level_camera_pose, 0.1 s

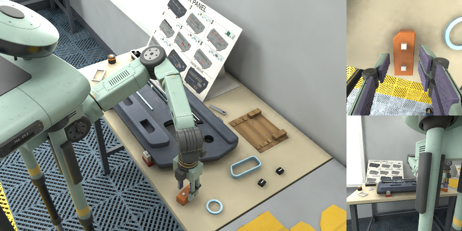R 49 1029 716, 0 100 0, 75 0 -66, 44. Base. Camera 1903, 0 69 72, 100 0 0
R512757429500600500575500434044 B500500500

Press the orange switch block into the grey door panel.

R512759429500600500575500434021
